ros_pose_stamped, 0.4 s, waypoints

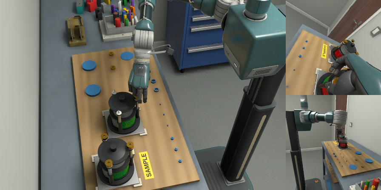R 438 -10 181, 1 0 -100, 35 94 0, 28, tips 16 25 124, 24 68 125, 6 68 125, -10 40 66, -22 39 59. Base. Camera 627 813 1088, -15 -67 -73, -97 22 0
pose: {position: {x: 0.4381, y: -0.0105, z: 0.1806}, orientation: {x: 0.179, y: 0.984, z: 0.000, w: 0.006}}
gripper: {position: 0.0278}
thumb: {thumb_x: 0.0156, thumb_y: 0.0254, thumb_z: 0.1245}
index: {index_x: 0.0238, index_y: 0.0680, index_z: 0.1253}
middle: {middle_x: 0.0062, middle_y: 0.0682, middle_z: 0.1254}
ring: {ring_x: -0.0099, ring_y: 0.0402, ring_z: 0.0659}
little: {little_x: -0.0217, little_y: 0.0394, little_z: 0.0595}
base: {forward: 0.0000, left: 0.0000, turn_left: 0.000}

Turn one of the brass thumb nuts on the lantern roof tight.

pose: {position: {x: 0.4734, y: -0.0359, z: 0.1804}, orientation: {x: 0.180, y: 0.984, z: 0.000, w: 0.005}}
gripper: {position: 0.0272}
thumb: {thumb_x: 0.0154, thumb_y: 0.0262, thumb_z: 0.1246}
index: {index_x: 0.0238, index_y: 0.0677, index_z: 0.1254}
middle: {middle_x: 0.0062, middle_y: 0.0680, middle_z: 0.1254}
ring: {ring_x: -0.0099, ring_y: 0.0400, ring_z: 0.0654}
little: {little_x: -0.0215, little_y: 0.0394, little_z: 0.0596}
base: {forward: 0.0000, left: 0.0002, turn_left: 0.000}
